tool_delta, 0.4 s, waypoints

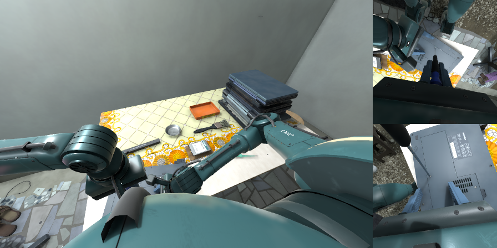R -111 534 129, -57 82 -5, -10 -1 99, 66. L -153 382 120, 0 100 1, -91 0 -42, 17. Base. Head -20 45. Camera 573, 0 71 71, 100 0 0

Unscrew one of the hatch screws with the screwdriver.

R500501502499500500500 L502503504499500385483 B500500500
